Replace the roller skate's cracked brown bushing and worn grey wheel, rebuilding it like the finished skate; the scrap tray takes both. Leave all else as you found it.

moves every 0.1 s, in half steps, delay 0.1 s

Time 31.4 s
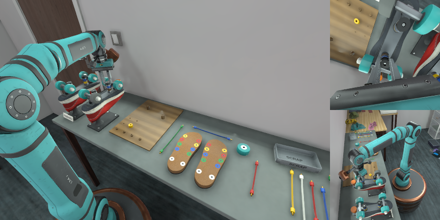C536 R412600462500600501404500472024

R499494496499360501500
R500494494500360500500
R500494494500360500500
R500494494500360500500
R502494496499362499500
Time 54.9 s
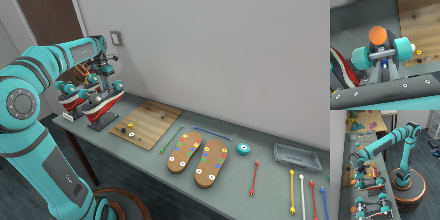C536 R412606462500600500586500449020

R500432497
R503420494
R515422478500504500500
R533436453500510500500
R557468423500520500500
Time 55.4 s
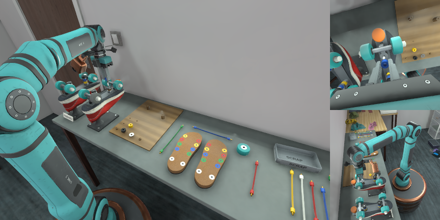C536 R414592459500600500585500447020

R572496401500528500500
R581524390500534500500
R581540387500536500500
R581552390499538499500
R579558391499538499500
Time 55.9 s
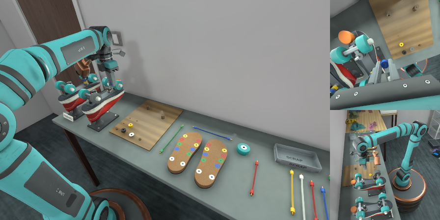C536 R429596438499600500571501430020

R578564393499538499500
R576568394499538499500
R575572395499538499500
R575576398500538497500
R573580399500538497500
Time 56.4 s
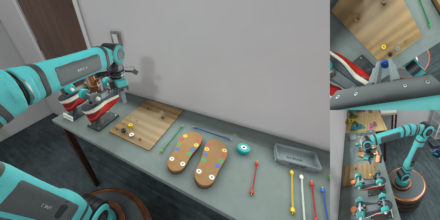C536 R445610417499600500550500413020

R570584402500538497500
R566592409499536499500
R558596419500534500500
R545592439500524500500
R528582460499516499500
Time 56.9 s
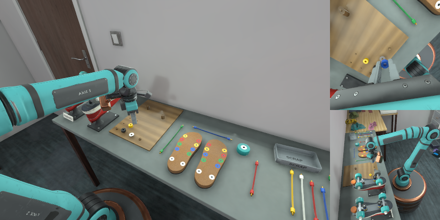C536 R457629400499600500527501404020

R514560479499506499500
R505542490
R500522497
hold
hold
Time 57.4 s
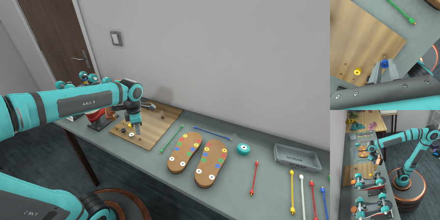C536 R459638397500600500524500403020

hold
R500510497
R501524499
R500540500
R500546500
R499544499
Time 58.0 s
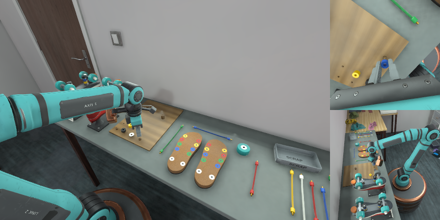C536 R459643397500600500524500403020

R499536499
R499524499
hold
hold
hold
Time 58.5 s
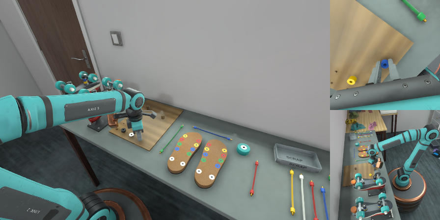C536 R459648397500600500525500403020

R500498497500500500510
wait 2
R499498499
R499496499
R499488499
R499478499
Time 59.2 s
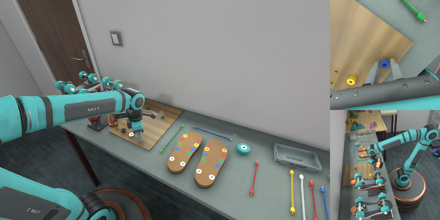C536 R459648397500600499525500403030

R499464499
R497448500
R493426510500504500500
R485406522500508500500
R474394540500518500500
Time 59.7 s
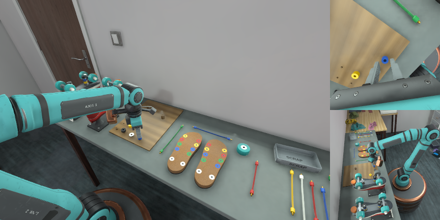C536 R459639398500600500524500403030

R464392555500524500494
R455398572500530500500
R449404580500532500500
R444412587501534501500
R441416590501534501500
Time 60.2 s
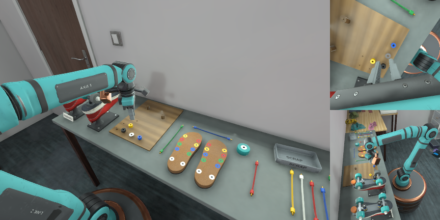C536 R451618411500600499506499400024

R440422594501534501500
R437426597500532500500
R435430598500532500500
R435434601503532500500
R435438604503534500500
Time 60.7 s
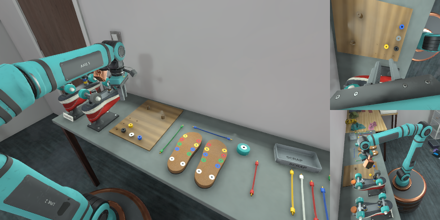C536 R439603430500600499482499402024

R434442605501534501500
R432448606501534501500
R431454608501532501500
R431464608501530501500
R432476604500528500500
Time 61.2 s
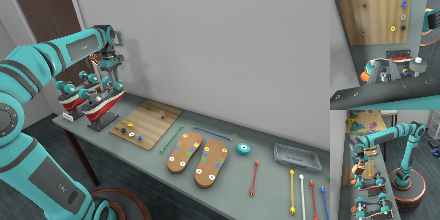C536 R425592452500600500460500409024

R443502588500522500500
R455526566
R475548537501506501500
R488558517
R497560503
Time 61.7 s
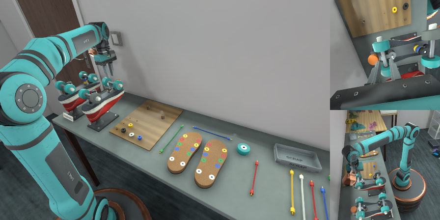C536 R416595468500600499449499414024

R499552499
R500536497
hold
hold
R501498499501500499476
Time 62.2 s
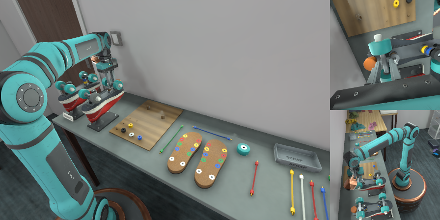C536 R415604468500600500449499414024

hold
hold
hold
R500496497
R500490497
R500482497
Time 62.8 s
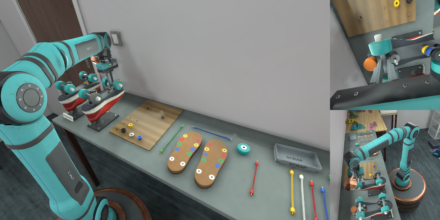C536 R415604468500600500449500414013

R500472497
R500466497
R500468497
R500474497
hold
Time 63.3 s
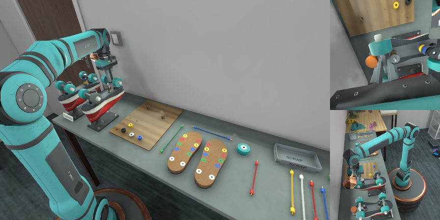C536 R415598468500600500449500414013

hold
R501494499
hold
hold
R500496497
R500494497
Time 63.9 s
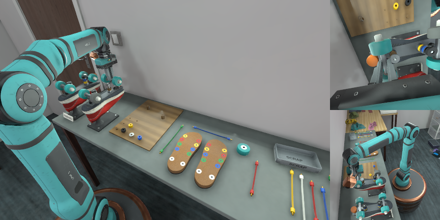C536 R416598468500600500449500414013

R500488497
R500478497
R500462497
R504450496
R529448490
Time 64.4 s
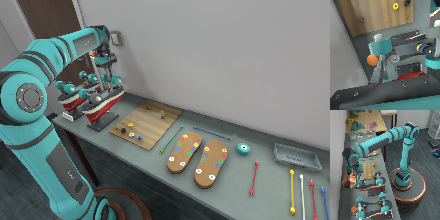C536 R415594468500600500449500414013

R562460481
R596482471
R617504465
R627522461
R630534461
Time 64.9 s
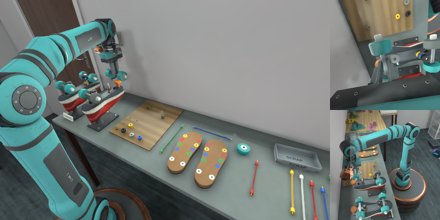C536 R430590464500600500449500414013

R629542460
R627546461
R626550462
R624554464
R622558464
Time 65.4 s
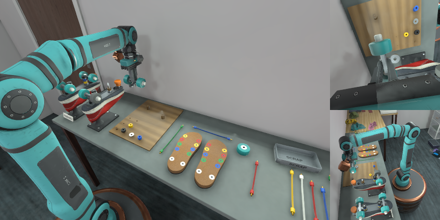C536 R456599456500600500449500414013

R622562464
R619566463
R615572465
R606578467
R593584471
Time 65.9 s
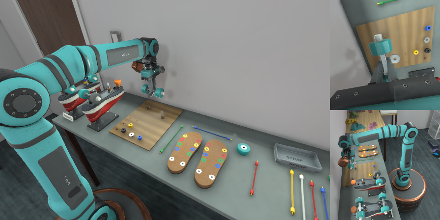C536 R481612449500600500449500414013

R567582478
R542572486
R520556492
R507536496500500500500
R501520499
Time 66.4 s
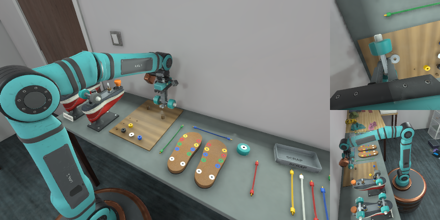C536 R492628446500600500449500414013

hold
hold
hold
hold
hold
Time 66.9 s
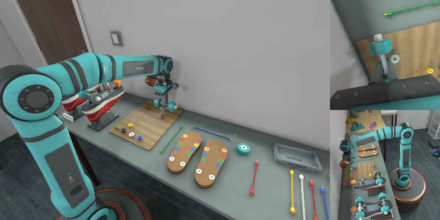C536 R493630446500600500449500414013

hold
R497496500
hold
hold
hold
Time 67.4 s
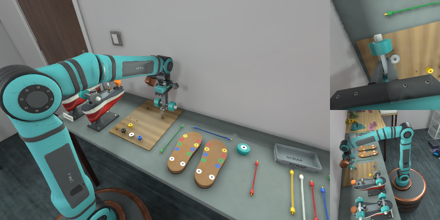C536 R493630446500600500449500414013

hold
R496508498
R496520498
R494534500
R494538500
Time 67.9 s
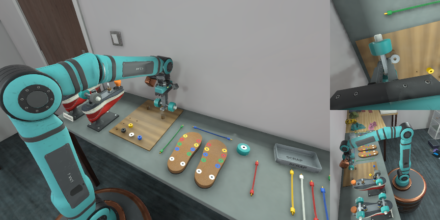C536 R492632446500600500449500414013

R496534498
R497526500
R499520499
R499516499
R499510499
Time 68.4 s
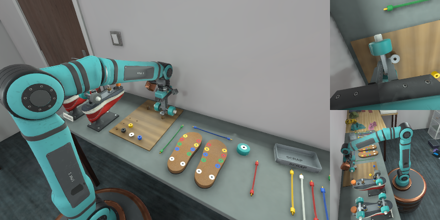C536 R492639446500600500449500414013

hold
hold
hold
hold
R499498499500500500511
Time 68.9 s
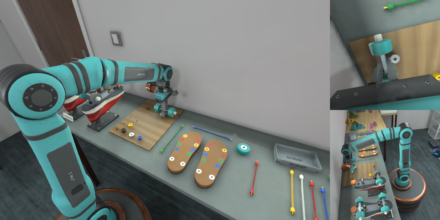C536 R492640446500600500449500414013

hold
hold
hold
hold
R499490499
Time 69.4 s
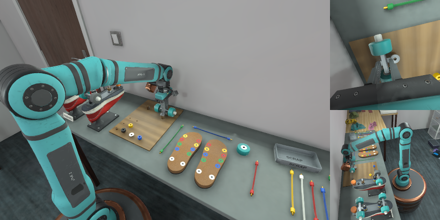C536 R492640446500600500449500414024

R499478499
R499462499
R494446500
R480426502
R459410506
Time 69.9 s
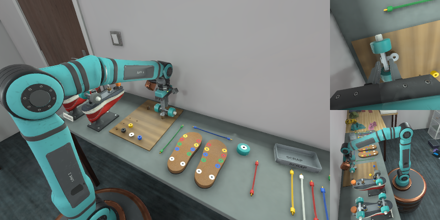C536 R492635446500600500449500414024

R432400512
R410402515500500500510
R396408520
R387414520
R383422521
